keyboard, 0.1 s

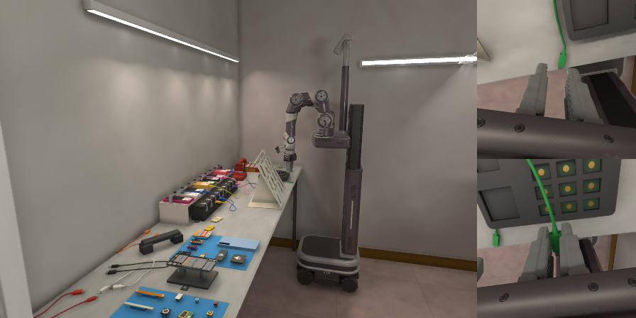R 365 516 2243, 0 100 0, 23 0 97, 14. L 354 518 2111, -1 100 0, 64 0 77, 25. Base. Camera 1408, 0 20 98, 100 1 0

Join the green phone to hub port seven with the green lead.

R> x14 L> d3 f14 w3
